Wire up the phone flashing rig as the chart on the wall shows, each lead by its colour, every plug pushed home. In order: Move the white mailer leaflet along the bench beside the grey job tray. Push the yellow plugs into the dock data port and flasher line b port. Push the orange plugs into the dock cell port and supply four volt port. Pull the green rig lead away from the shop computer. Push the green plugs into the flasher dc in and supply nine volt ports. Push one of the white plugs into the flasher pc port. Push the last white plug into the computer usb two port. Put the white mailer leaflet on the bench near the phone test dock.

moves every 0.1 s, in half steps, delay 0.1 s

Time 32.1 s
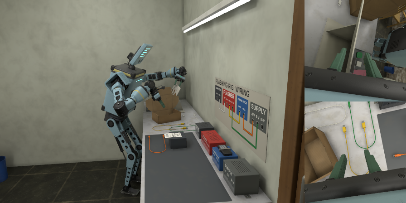C512 R517609691550587503507500400044e434599650 L559588849464572441413451494045e509569906

R529458546500516500500e587496525 L501442431502480488500
R537452557500520498500e597474525 L497446415502474486500
R539452557500520498500e595456524 L498448411502474486500
R543456556500520500500e591444524 L502450409504474485500
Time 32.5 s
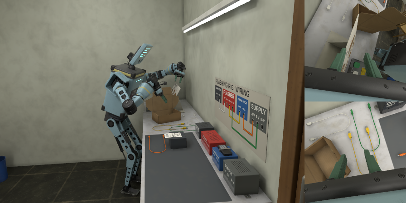C512 R523600701551586497495500400044e449597654 L558577835479576438411459480045e509567905

R547460557502520500500e585432527 L506454406506474485500
R551462557502520500500e578424530 L508458408506474485500
R553466556500520500500e572422535 L512462407506474487500
R550470551500518498500e562426535 L513466415504476487500
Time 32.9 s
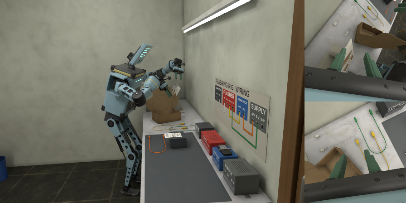C512 R534592713549586490480500402044e467583660 L560568815499580439413469462045e514562899

R545476542500516498500e548434533 L511470427504478489500
R528484526e528458522 L507482454503486493500
hold
R500502502502500500500 L500502498
